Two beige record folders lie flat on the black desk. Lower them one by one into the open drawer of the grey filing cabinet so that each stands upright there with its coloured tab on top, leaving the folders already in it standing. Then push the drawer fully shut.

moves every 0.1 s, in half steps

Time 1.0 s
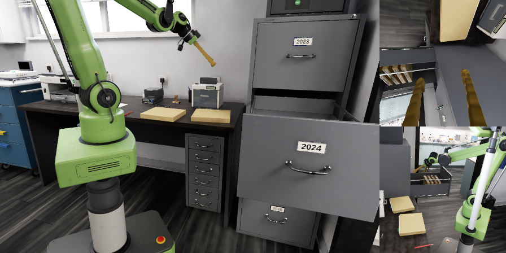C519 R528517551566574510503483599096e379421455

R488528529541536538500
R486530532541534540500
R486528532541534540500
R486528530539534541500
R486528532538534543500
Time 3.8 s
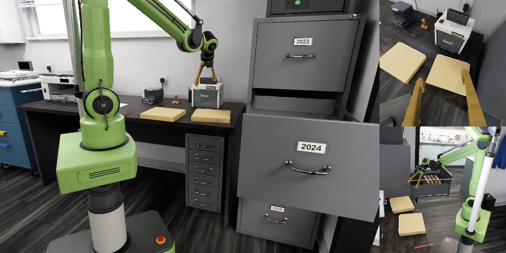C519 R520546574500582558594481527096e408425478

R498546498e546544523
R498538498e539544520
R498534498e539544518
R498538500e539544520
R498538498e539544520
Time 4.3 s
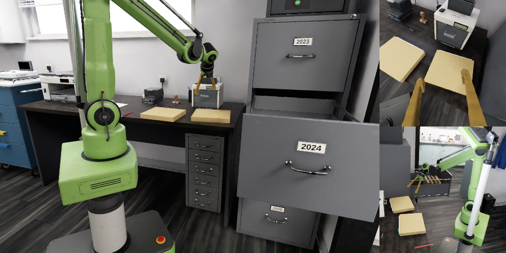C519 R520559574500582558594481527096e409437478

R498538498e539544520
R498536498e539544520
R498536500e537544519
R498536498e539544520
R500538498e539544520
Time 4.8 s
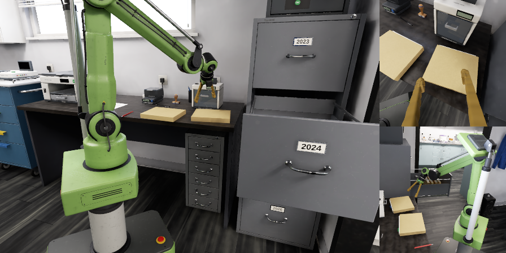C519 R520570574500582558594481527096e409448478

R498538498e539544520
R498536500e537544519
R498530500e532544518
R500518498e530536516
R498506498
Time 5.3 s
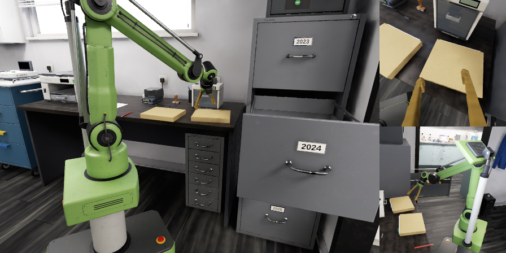C519 R520579574500582558594481527096e408459478

hold
hold
hold
hold
R500510498
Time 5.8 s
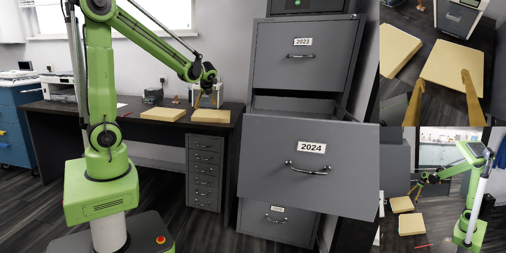C519 R520580574500582558594481527096e408459478

R499522496502500502500
R499538496
R497548497
R498548498
R498540498
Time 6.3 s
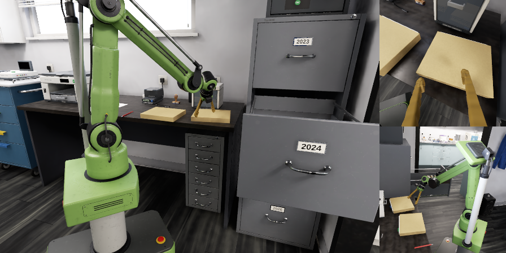C519 R520592573500581559595481526096e415460481

R500528498
R500516498
hold
R498500500
hold
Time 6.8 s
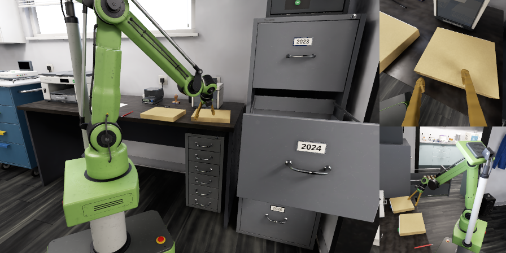C519 R520595573500581559595481527096e418460483

hold
hold
R500500498498498500500
R500502498498500498500
R498504502500506498500
R495504505500512500500
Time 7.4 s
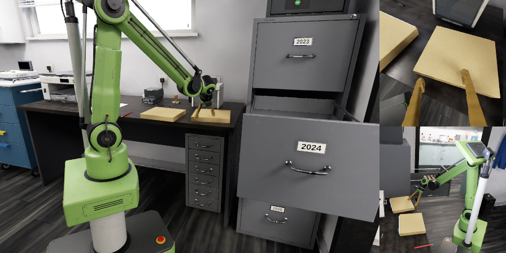C519 R520596573501582558595481525096e418460483

R495506507500522500500
R490504508500530500500
R479504509500534500500
R475506507500538500500
R469504507500538500500
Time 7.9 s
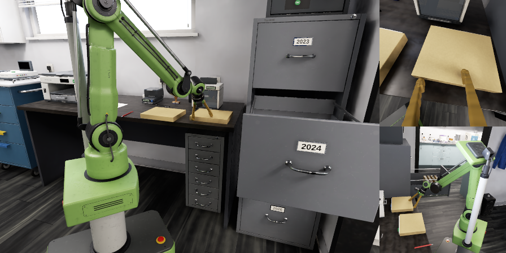C519 R517597576517582555598480498096e411459480

R467504509500540502500
R470504511500540502500
R470504511500538502500
R472504512501538504500
R474504514501540504500
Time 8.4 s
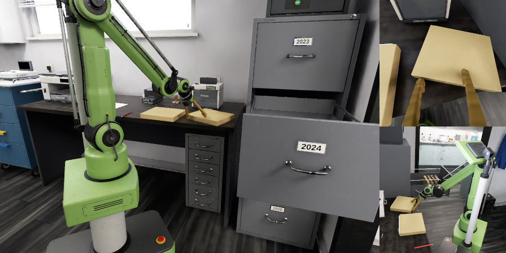C519 R509597579538582543589479460096e403459475

R477504515501540504500
R477506515503538503500
R481506516503538503500
R483506518501540504500
R488506519501540504500
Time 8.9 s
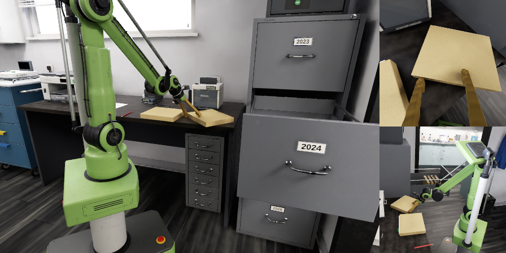C519 R504597583552581526569478431096e403459477

R490506519503538503500
R489506517505538503500
R491506516505540503500
R496506517503540505500
R499506516503540503500
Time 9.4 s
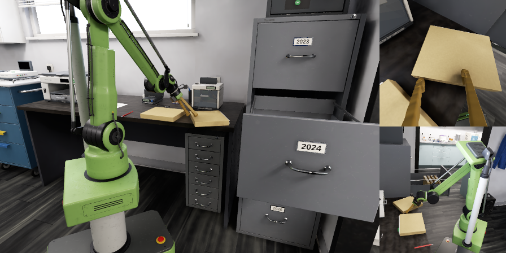C519 R503597587558581509543479412096e408460486

R501506516505538503500
R503506516505538503500
R505508515504540501500
R507506513504540501500
R508506510504540501500
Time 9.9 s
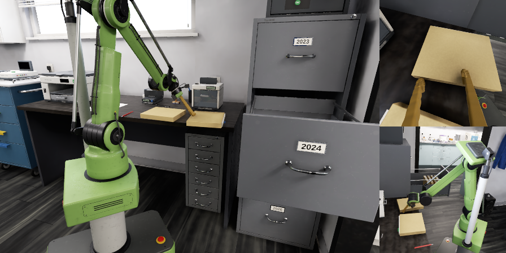C519 R504597591558581486505479402096e414462499

R510506510504540501500
R514506509504540501500
R515506505504540501500
R515506503504540499500
R517506503504540499500
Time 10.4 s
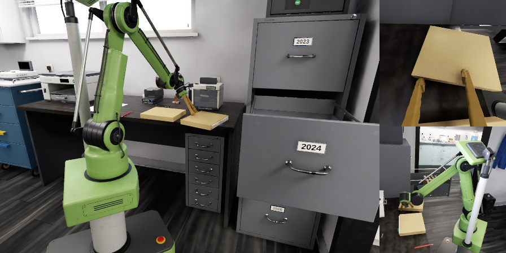C519 R508597592549580466470479407096e420466511

R520506500504542499500
R522506497504542499500
R520506496503538497500
R519506494503536497500
R515506493503530497500
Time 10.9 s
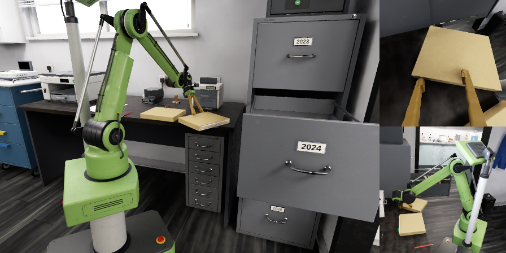C519 R513597592535580452441479422096e428471520

R511506496503520497500
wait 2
R500506498503504497500
hold
R500504498
R500496498
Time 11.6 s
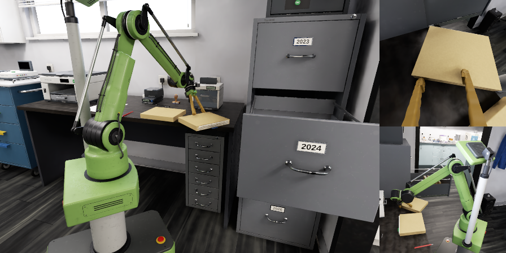C519 R514597591533580450437479425096e429472522

R500486498
R501466496505502503500
R500450492504500509500
R502444479509496521500
R503446469515494532500
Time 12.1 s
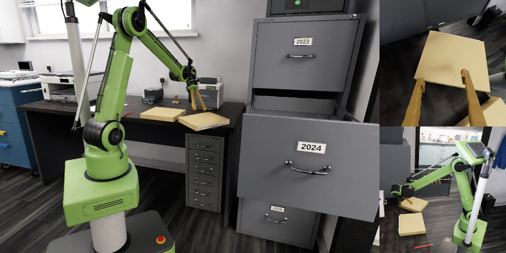C519 R515588590526585454439477424096e427468514

R508454451523492542500
R508464443531488549500
R510472432537486549500
R512480432542484544500
R516486429547486537500
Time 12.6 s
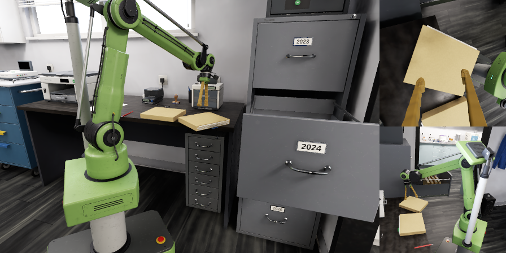C519 R518579573489598484459481411096e425463495

R514488432551486530496
R514494434554488523500
R514498434555488517495
R516502433557490510500
R517506435558492504500
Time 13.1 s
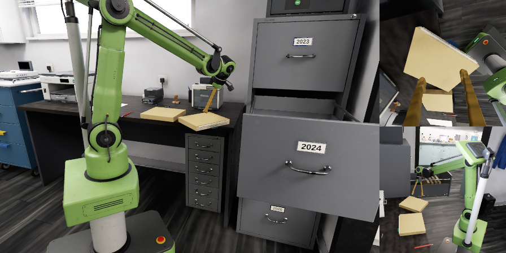C519 R522578555468589533471524407090e423461483

R517514437559494498500
R518522439561498491500
R516530443562500483500
R516536452559502479500
R516542460554506476500
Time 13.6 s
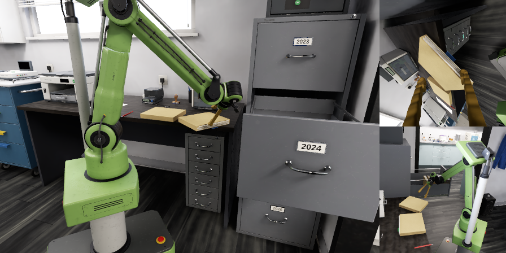C519 R527586539476558577479575437090e433463477

R514548468549510473500
R508546478545510472500
R507544484539510473500
R504536489530510477500
R501524496519506484500
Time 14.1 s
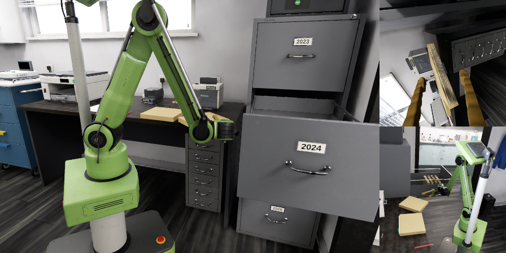C519 R530598533496525597497597475090e459473471

R500512498508502490500
R500504498
R500500498500500500500
hold
hold
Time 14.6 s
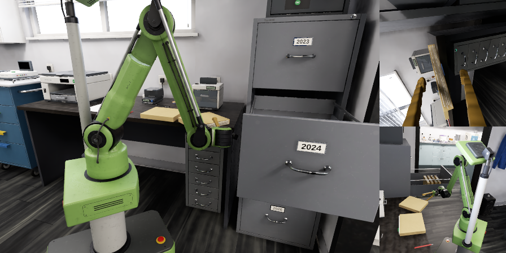C519 R530600533498521598500598479090e464476471

R493496506
R491498514500498500500
R484498528500496500500
R479498537500496500500
R471496547500494500500
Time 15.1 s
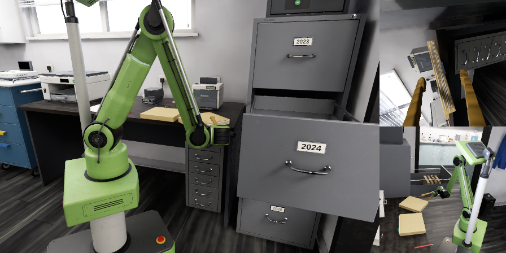C519 R527600539496521598501598479090e463475474

R470498551500494500500
R472498549500494500500
R476496540
R482496530502496500500
R487498517
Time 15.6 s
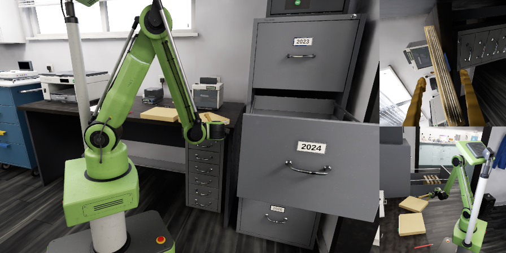C519 R520600551491521597502598479090e461474480

R495498507
hold
hold
R498498498500500500460
R498498498500500500460
R498498500500500500460
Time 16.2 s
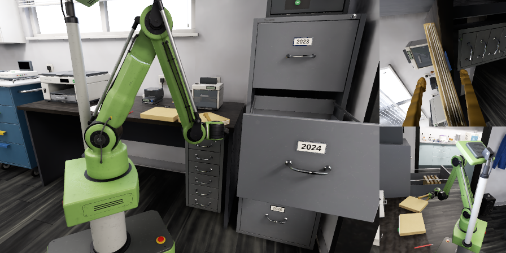C519 R520600552491521597502598480090e461474480

hold
R500498498500500500460
R500498498500500500460
R500498498500500500460
R498498498500500500460
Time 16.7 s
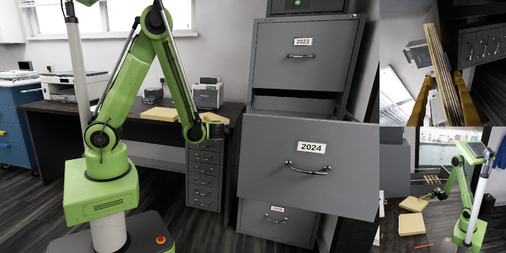C519 R520600552491521597502598479051e461474480

R498498498500500500460
R498498500500500500460
R500498500500500500490
R500498498500500500490
R500498498498500498490
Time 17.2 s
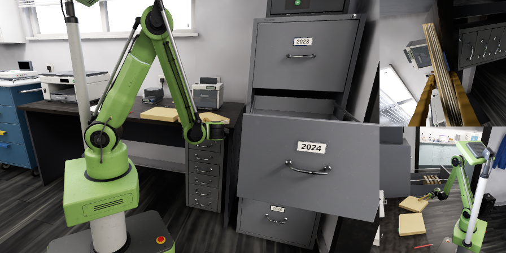C519 R520599552490519598502598481035e462475480

hold
hold
R498492498498500500500
R498480498500500500500
R500460498504500501500
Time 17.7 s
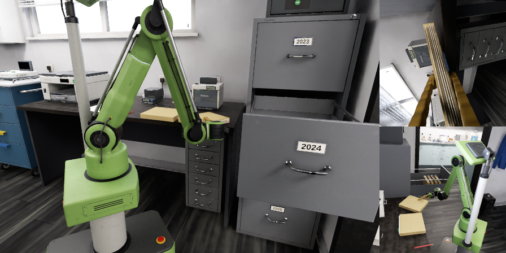C519 R520597552490518598502598482033e461474480

R500440500511500502490
R498426500517502503490
R498424498521502504490
R500438498519500502490
R500458498513500501490
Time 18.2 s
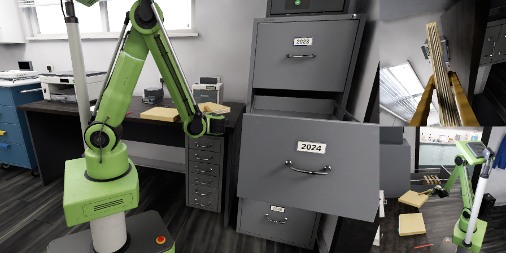C519 R520580552490504599500600496028e452470479

R498478498508500500500
hold
hold
hold
R500488490
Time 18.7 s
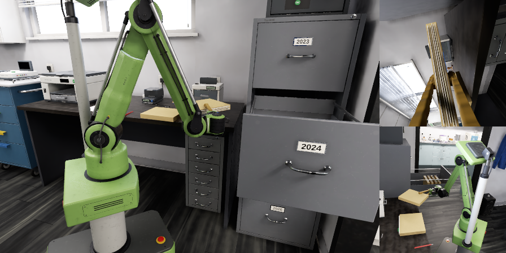C519 R520578552490500600500600500028e452470479

R503476475
R509456455
R516438439
R523418428504500499500
R533408423
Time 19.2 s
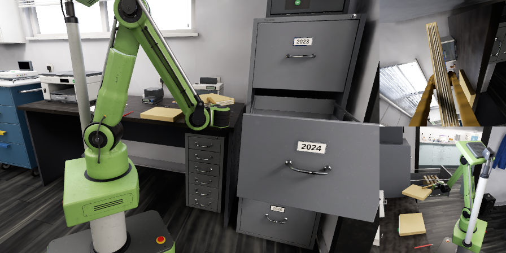C519 R523567541490501599500600499028e439465474

R539402422500502500500
R541402426492504502500
R543408432482506502500
R544418439474508503500
R547424443468510505500
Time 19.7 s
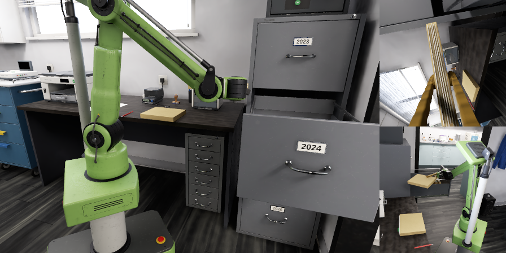C519 R534542521492512599499599487028e419460472

R551430444462514504500
R551434444458516503500
R561434442451518502500
R573434439449520501500
R584438443446520497500
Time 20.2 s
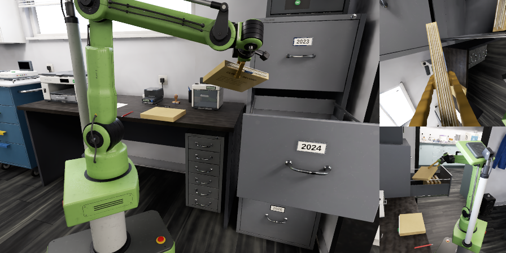C519 R553522503505556582489582444028e409459473

R598442444441522494500
R611452454441524492500
R619462462443524490500
R626478475444522485500
R630490485443520482500
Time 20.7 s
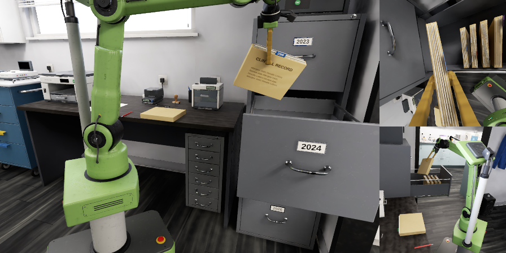C519 R580511492520588542479546414028e424461473

R626510496444518479500
R619534501448516478500
R599562505457514481500
R575584508466510485500
R549604508479504490500
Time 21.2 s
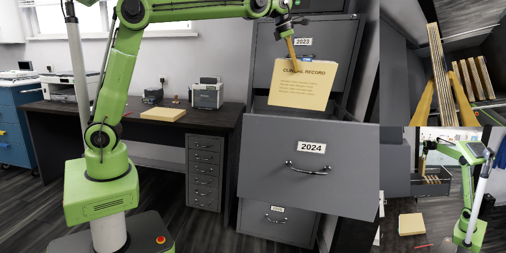C519 R611521491538593494469506405028e442466479

R528620508491502494500
R511626504
R502624502
R500618500
R498612500
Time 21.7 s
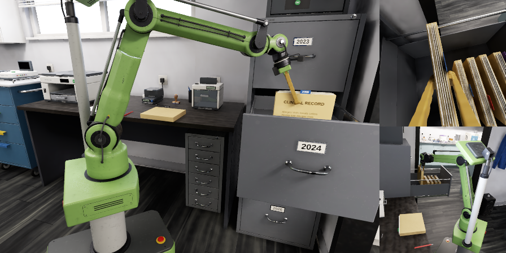C519 R616555492541590487468501405028e448468481

R498598500
R500584500
R498564500
R498548498
R498532498
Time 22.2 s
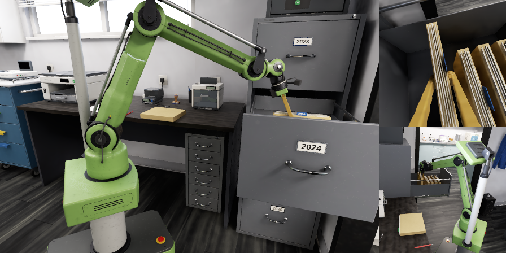C519 R616581492541590487468501405028e455471482

R498518498
R498508500
hold
hold
hold
R498496498
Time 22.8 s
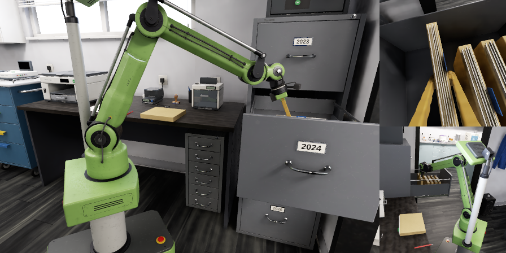C519 R616584492541590487468501405028e456472482

R498500498
R498504498498500498500
R500506498
R498508500
R498498498
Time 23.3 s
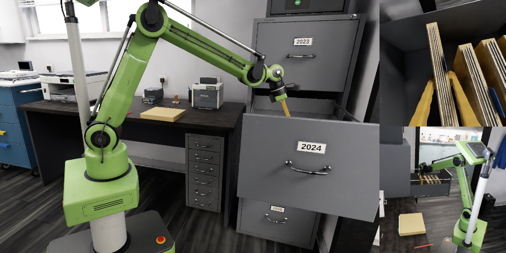C519 R616585492541590486468500405028e457472482

hold
hold
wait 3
R498498500500500500523
hold
hold
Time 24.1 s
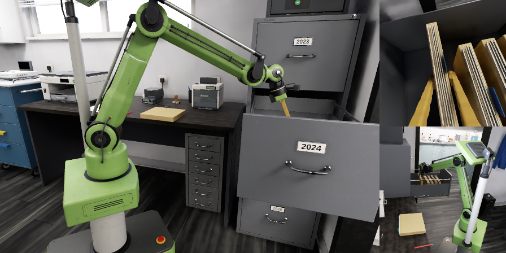C519 R616585492541590486468500405033e457472482

hold
hold
hold
hold
hold
R500484498
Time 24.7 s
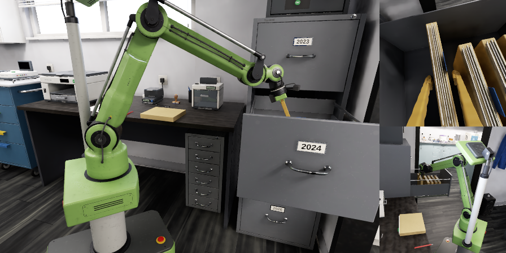C519 R616585492541590486468500405051e457472482

R500468498
R496446499
R490428502
R475414509
R457412519
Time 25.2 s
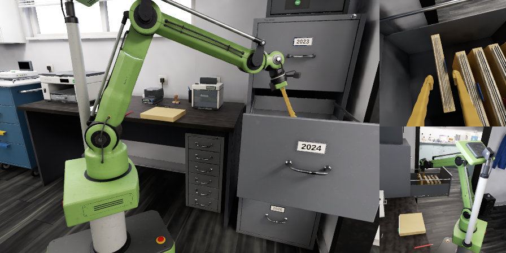C519 R614570493541590486468500405051e450469482

R431424533
R411444544
R396462551
R387474557500500500503
R383482558502500502503
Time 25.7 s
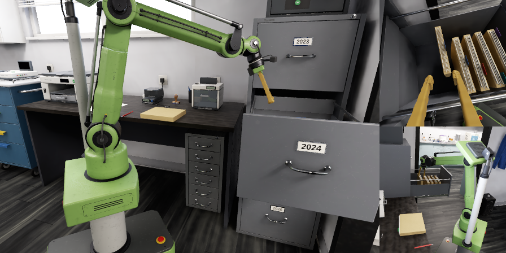C519 R589556506541590486468500405051e425461480

R383486558502500502506
R383490558
R382494560500498502507
R382498560500494502500
R382498560500490502510
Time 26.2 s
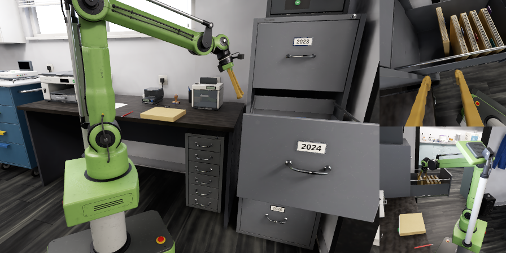C519 R557554523542590486470500405064e401459474

R382500560500480502500
R382502560500468502509
R382504562500454500500
R382506562498446500509
R382506562498442500500
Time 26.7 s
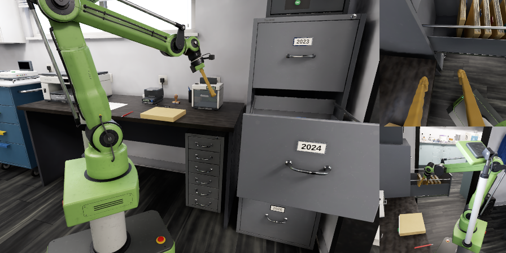C519 R528555538545589497498498400079e380462459

R383508564498438498509
R381510564500438498500
R381512564500438498506
R382514562499438496500
R380516562501438496500
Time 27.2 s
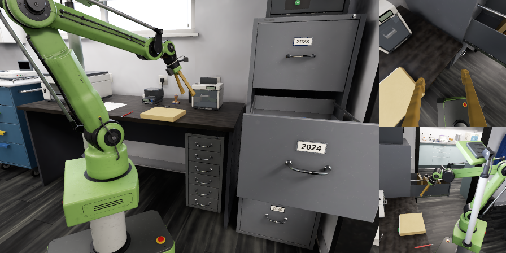C519 R493558557543588522557493418095e369469438

R381518564501438496500
R381520564501438496500
R380526562501438496500
R382530562501438496500
R384538562503440493500
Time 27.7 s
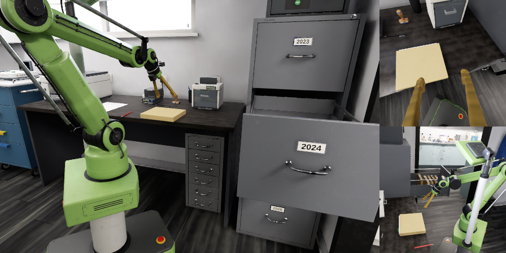C519 R464564572532586540589488456095e376473423

R390544558503440493500
R406548547503446495500
R426550538503454497500
R450540525502468498500
R470528515502480500500
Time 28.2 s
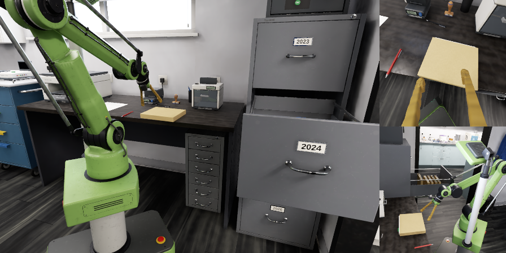C519 R439578585515583553598481504095e386470425

R485514505
R494502501500496502500
hold
hold
hold
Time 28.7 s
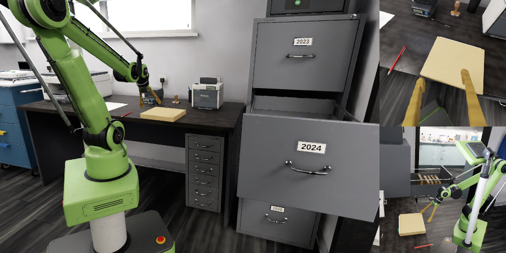C519 R438580586511583555598481508095e386469427

hold
R496500501
hold
hold
hold
R496508501500500498500
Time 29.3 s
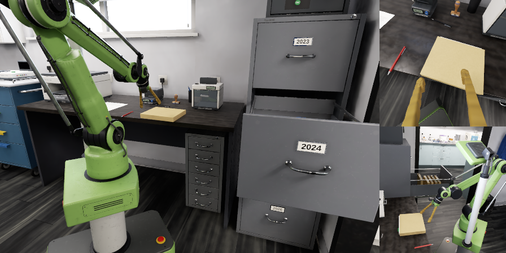C519 R438580586511583555598481508095e386469427

R496522501
R497536503
R498546502498502500500
R498548502
R498540500
